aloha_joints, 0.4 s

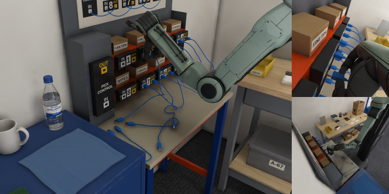R joints -11 25 103 -45 -108 81, 672 -29 253, 32 -3 -95, 7 -100 6, 3, tips 22 39 129, 24 69 131, 8 54 76, -13 52 67. Torso joints 735. Base. Camera -176 830 714, 63 -61 -48, -69 -72 2
[-0.199, 0.439, 1.791, -0.785, -1.881, 1.410, 0.03, 0.022, 0.039, 0.129, 0.024, 0.069, 0.131, 0.008, 0.054, 0.076, -0.013, 0.052, 0.067, 0.735, 0.000, 0.000, 0.000]

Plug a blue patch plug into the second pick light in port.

[-0.196, 0.461, 1.755, -0.780, -1.871, 1.417, 0.00, 0.023, 0.049, 0.125, 0.027, 0.058, 0.125, 0.008, 0.054, 0.076, -0.013, 0.052, 0.068, 0.735, 0.000, 0.000, 0.000]
